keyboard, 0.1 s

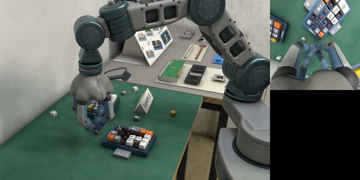R -110 461 683, -1 100 0, -41 -1 -91, 11, tips 0 -15 156, 15 0 157, 0 15 156, -15 0 157. Base. Camera 530, 1 46 89, 100 -1 0

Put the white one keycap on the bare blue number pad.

> d14 s4 q10 x11
